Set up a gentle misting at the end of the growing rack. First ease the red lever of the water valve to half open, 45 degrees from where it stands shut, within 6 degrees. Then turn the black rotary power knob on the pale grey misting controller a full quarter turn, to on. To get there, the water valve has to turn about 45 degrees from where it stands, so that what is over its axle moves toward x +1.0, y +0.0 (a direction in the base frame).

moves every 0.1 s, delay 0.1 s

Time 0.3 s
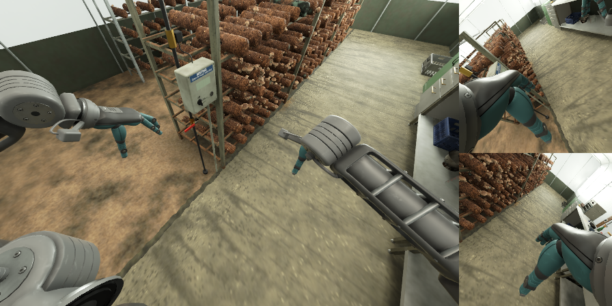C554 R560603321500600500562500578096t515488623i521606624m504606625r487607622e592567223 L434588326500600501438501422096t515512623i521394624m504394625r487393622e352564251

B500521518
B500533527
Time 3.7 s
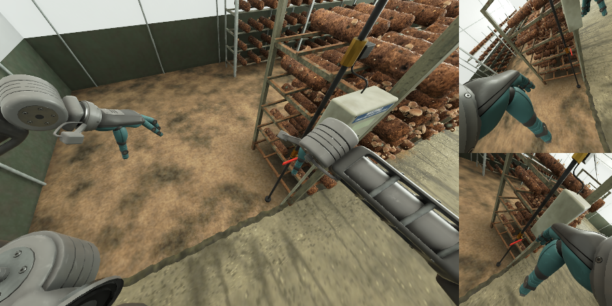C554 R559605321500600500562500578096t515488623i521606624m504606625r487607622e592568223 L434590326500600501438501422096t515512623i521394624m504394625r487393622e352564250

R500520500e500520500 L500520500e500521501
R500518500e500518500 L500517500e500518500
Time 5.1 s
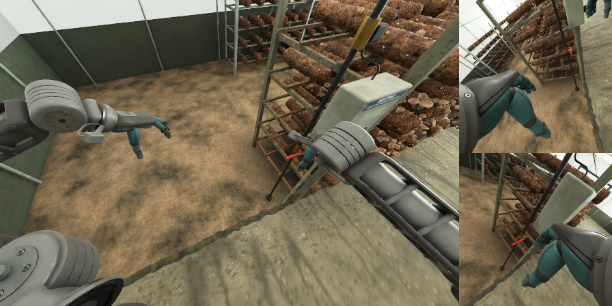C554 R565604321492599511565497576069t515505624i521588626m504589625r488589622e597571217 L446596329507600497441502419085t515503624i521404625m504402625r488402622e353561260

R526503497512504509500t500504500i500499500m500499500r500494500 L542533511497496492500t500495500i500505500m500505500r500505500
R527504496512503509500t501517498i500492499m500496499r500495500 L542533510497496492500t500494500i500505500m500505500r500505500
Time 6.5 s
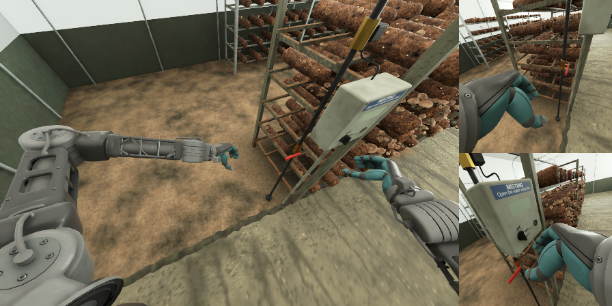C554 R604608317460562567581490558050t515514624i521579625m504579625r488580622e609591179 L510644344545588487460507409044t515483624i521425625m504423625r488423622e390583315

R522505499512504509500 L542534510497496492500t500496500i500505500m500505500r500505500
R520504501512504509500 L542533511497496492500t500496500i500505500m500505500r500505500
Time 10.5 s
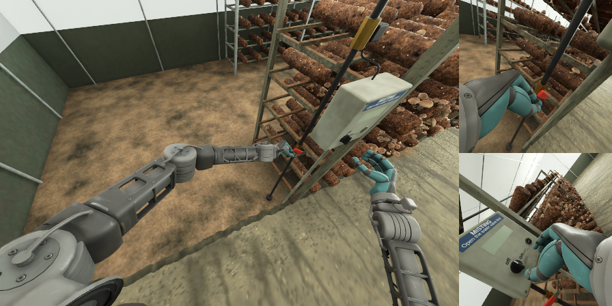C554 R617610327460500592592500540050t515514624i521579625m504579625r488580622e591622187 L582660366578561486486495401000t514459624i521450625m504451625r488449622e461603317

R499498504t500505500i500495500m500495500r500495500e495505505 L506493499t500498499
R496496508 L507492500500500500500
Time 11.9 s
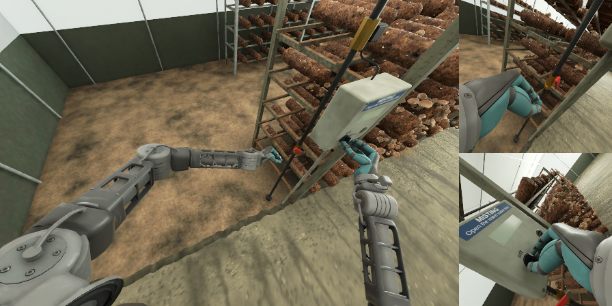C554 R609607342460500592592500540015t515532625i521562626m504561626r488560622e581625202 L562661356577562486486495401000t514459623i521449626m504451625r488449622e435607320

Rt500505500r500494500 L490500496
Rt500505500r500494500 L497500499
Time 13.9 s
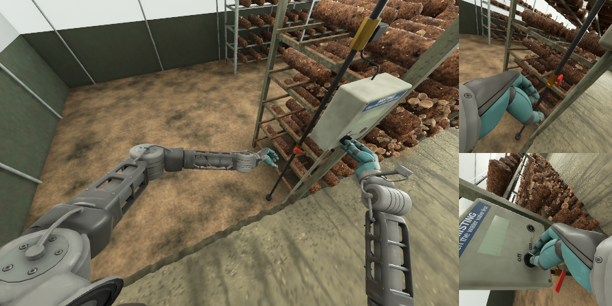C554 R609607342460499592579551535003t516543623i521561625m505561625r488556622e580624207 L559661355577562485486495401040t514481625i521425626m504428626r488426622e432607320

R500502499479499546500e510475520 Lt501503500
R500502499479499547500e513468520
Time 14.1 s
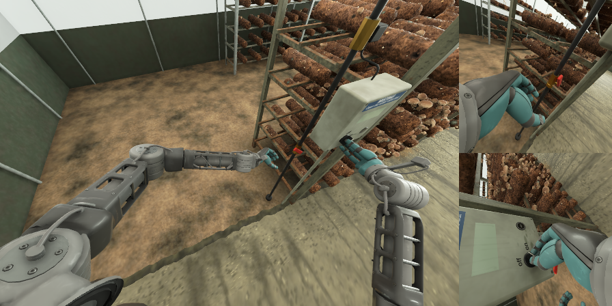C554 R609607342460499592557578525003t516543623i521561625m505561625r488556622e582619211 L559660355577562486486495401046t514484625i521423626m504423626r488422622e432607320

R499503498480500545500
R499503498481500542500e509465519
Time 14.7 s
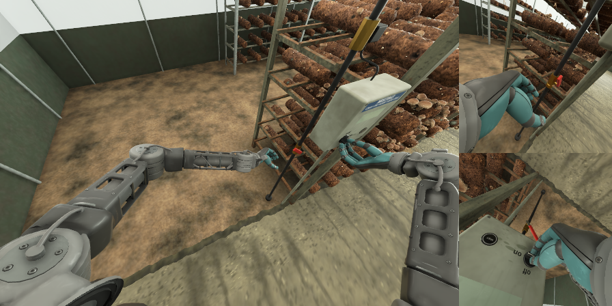C553 R610607342460500592486599494003t515543623i521559625m506562625r488556622e585600222 L560660355577562486486495401047t515484625i521423626m504422626r488422622e432607320

R496503497
hold
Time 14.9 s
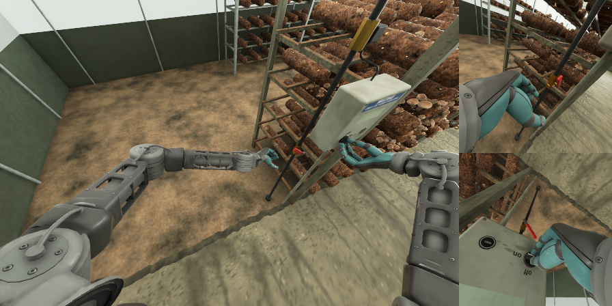C553 R610607342461500592484599494003t514542623i517559625m504562625r488556622e585599223 L560660355577562486486495401047t515484625i521423626m504422626r488422622e432607320

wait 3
L497502497
L496503496
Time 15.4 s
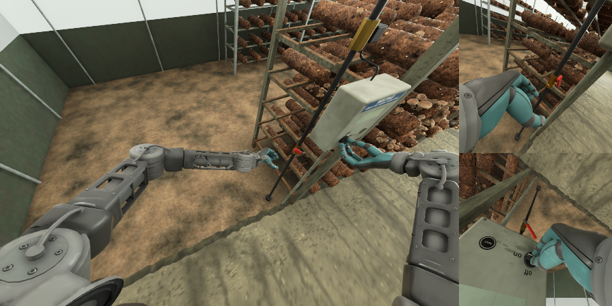C553 R610607342461500592485599494003t514542623i517559625m504562625r488556622e585600223 L560660355577562486486495401047t515484625i521423626m504422626r488422622e432607320

Ri503477490
hold
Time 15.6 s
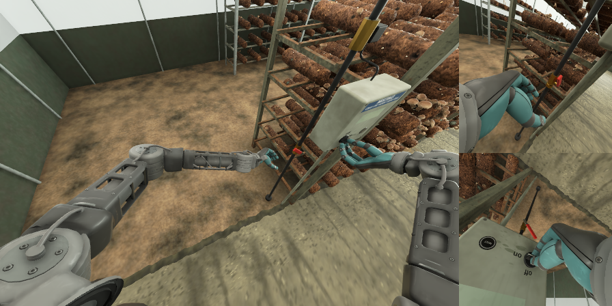C553 R610607342461500592485599494003t514542623i517559625m504562625r488556622e585600223 L559661355577562485486495401047t515484625i521423626m504422626r488422622e431608320

hold
Rt503523489i501486495m500491497
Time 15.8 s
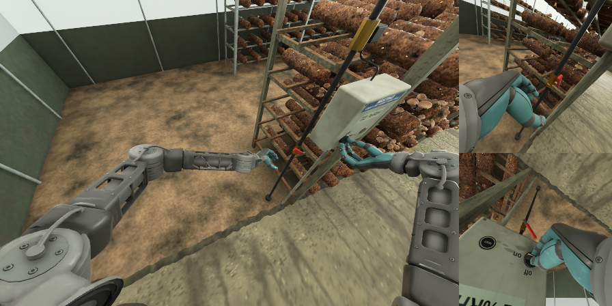C553 R610607342461500592485599494003t514542624i518559625m504562625r488556622e585600223 L559661355577562486486495401047t515484625i521423626m504422626r488422622e431608320

R496503495t500504498i500498499m500498499
R498503491t500498500i499502500m500502500r500502500
R501502486t499497500i499504500m500504500r500504500 L498501498
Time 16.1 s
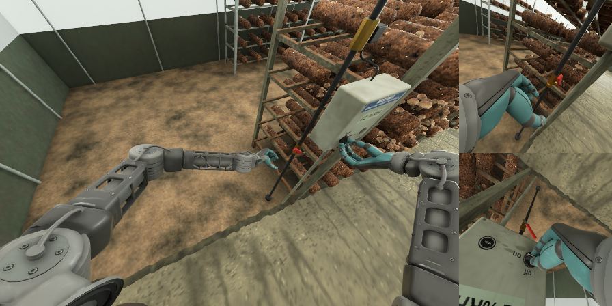C554 R609607341460500592484599494006t515540624i518560625m504562625r488556622e586600222 L559661355577562486486495401047t515484625i521423626m504422626r488422622e431608320

R507502477t499490500i499509500m500508500r500510500
R510500470t500476500i501519500m500517500r500521500
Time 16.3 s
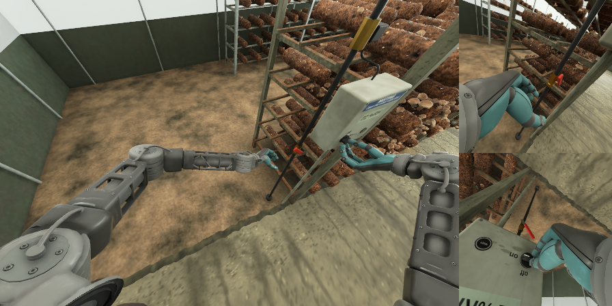C554 R610608338460500592484598493010t514539624i517562625m504565625r488559622e587603218 L559661355577562485486495401047t515484625i521423626m504422626r488422622e432608320

R509499463t501479500i502514500m500513500r500518500
R506500460500499500500t501486500i503508500m500506500
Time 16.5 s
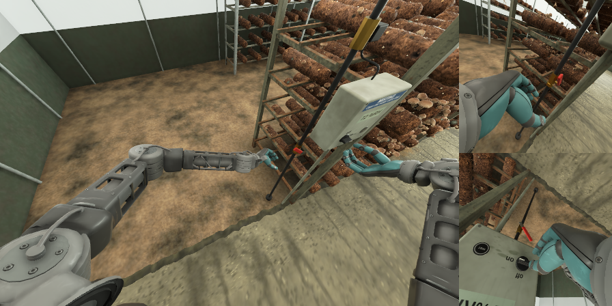C554 R612607331460500592484599493034t514525624i518573625m504575625r487572622e589608212 L559661355577562485486495401047t515484625i521423626m504422626r488422622e431608320

R503500464
R502500472m500499500
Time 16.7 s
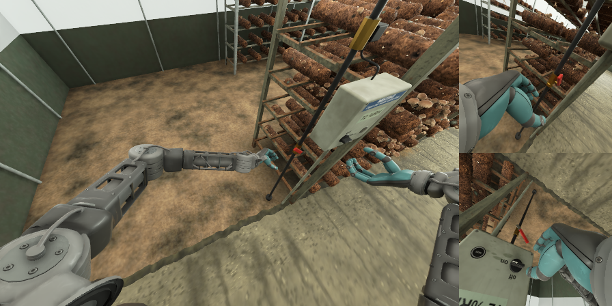C554 R613607322460500592484599493046t515517624i520577625m504578625r488578622e591612205 L559661355577562485486495401047t515484625i521423626m504422626r488422622e432607320

R501499485
hold
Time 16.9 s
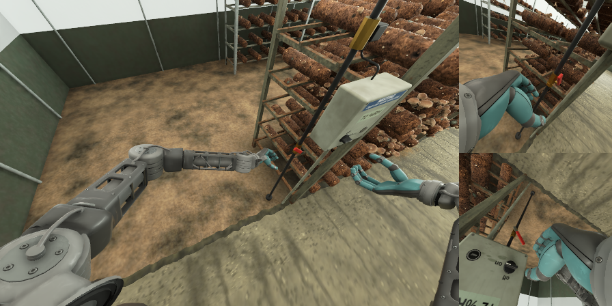C554 R614607317460500592484599493046t515516624i520577625m504578625r488579622e592613202 L559661355577562485486495401047t515484625i521423626m504422626r488422622e431607320

hold
Ri501500500
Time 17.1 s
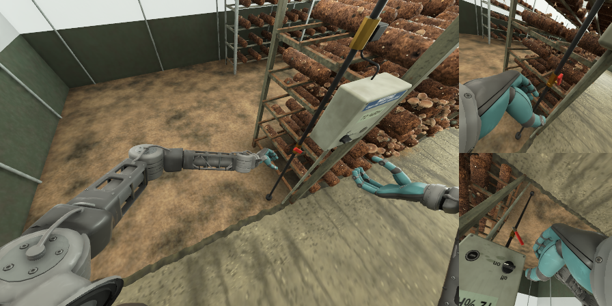C554 R614607317460500592484599493046t515516624i520577625m504578625r488579622e592613202 L559661355577562485486495401047t515484625i521423626m504422626r488422622e431608320

hold
hold
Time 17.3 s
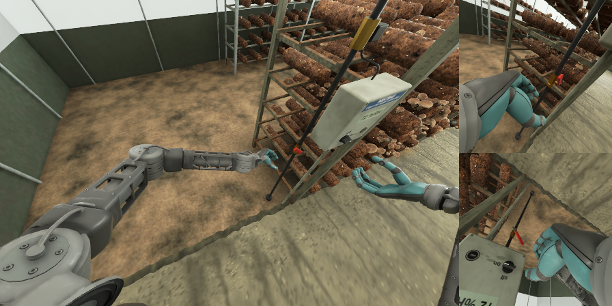C554 R614607317460500592484599493046t515516624i521577625m504578625r488579622e592613202 L559661355577562485486495401047t515484625i521423626m504422626r488422622e431608320

hold
hold
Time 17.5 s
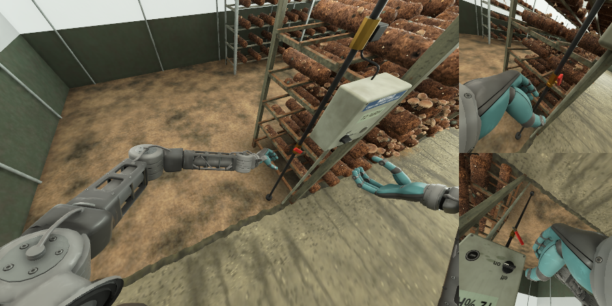C554 R614607317460500592484599493046t515516624i521577625m504578625r488579622e592613202 L559661355577562485486495401047t515484625i521423626m504422626r488422622e431608320

hold
hold
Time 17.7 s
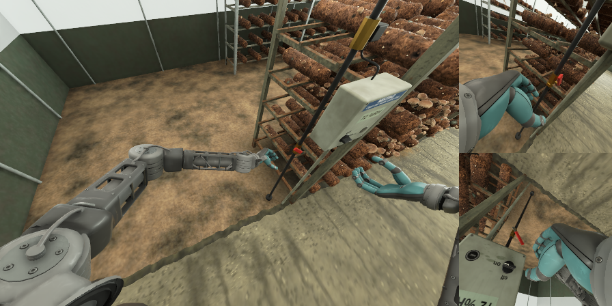C554 R614607317460500592484599493046t515516624i521577625m504578625r488579622e592613202 L559661355577562485486495401047t515484625i521423626m504422626r488422622e432608320

hold
hold
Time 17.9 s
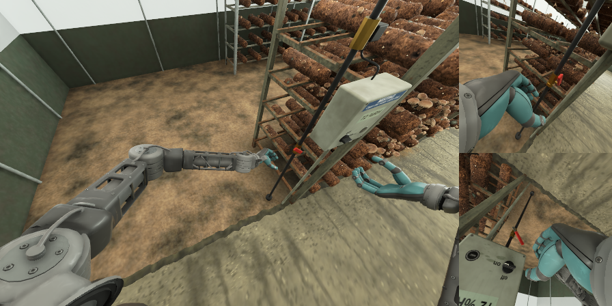C554 R614607317460500592484599493046t515516624i521577625m504578625r488579622e592613202 L559661355577562485486495401047t515484625i521423626m504422626r488422622e431608320

done
